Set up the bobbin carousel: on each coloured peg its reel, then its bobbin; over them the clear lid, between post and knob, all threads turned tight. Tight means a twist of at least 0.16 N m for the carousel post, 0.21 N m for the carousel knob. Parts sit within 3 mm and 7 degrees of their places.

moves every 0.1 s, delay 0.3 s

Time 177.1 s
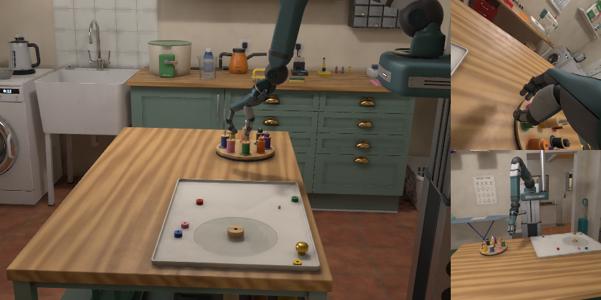C518 R513620673500600500411500545032t515523624i524571625m506570625e565483653

R482509448499489500500
R482509448500489500500
R482509447500489501500
R482510447500489501500
R482510447500489500500
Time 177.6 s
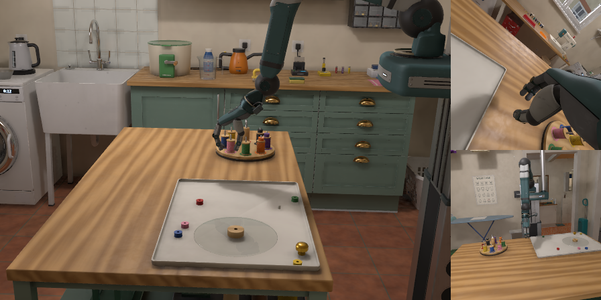C518 R503625646500600500403500524032t515523624i524571625m506570625e557488638

R483510448500489500500
R483511448499490500500
R483512448499490500500
R483514449500490500500
R484517452500491501500
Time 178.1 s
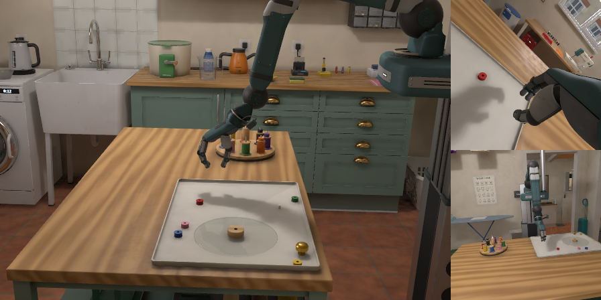C518 R494631619500600501400500504032t515523624i524571625m506570625e552494622

R488519463499494501500
R493519476499496500500
R497513487
hold
R500500499500500501500
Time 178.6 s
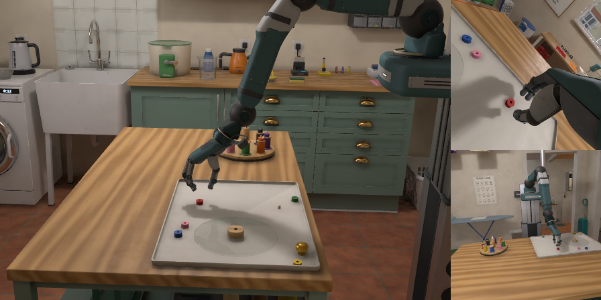C518 R485640596500600500401500489032t515523624i524571625m506570625e549505608

hold
hold
R500507500
R500514500
R500516500
